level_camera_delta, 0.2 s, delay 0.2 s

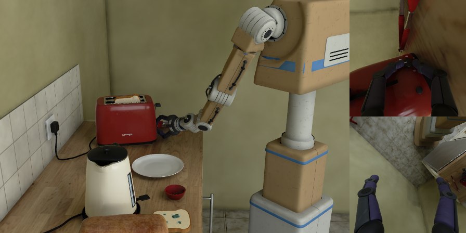R 528 223 1998, 0 100 0, -75 0 -66, 126, tips 0 -74 146, 0 74 147. L -82 669 1749, -66 33 67, 16 94 -31, 16, tips 0 18 146, 0 -15 146. Camera 1621, 0 33 94, 100 0 0

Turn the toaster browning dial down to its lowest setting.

R500500500 L499500500501500500505t500504500i500497500
